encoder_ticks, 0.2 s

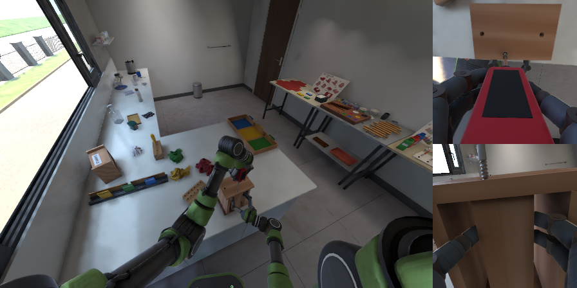R joints 22 -11 75 94 -82 -25, 512 -182 1003, 95 32 0, 32 -95 0, 53, tips 0 -34 144, 12 36 146, -12 36 146. L joints -38 33 95 23 -95 151, 515 -170 1218, -1 2 -100, 25 -97 -2, 35, tips 0 27 144, 12 -26 146, -12 -24 146. Torso joints 816. Base. Head -6 43. Camera 115 -10 1827, 72 -7 -69, -10 -99 0
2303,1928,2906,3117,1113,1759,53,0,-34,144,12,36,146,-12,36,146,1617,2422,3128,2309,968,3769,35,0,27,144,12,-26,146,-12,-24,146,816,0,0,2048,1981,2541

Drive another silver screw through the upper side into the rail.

2303,1928,2906,3116,1111,1760,38,0,5,128,12,5,137,-12,5,137,1617,2420,3126,2311,971,3765,20,0,-8,128,12,3,135,-12,6,132,816,0,0,2048,1981,2541
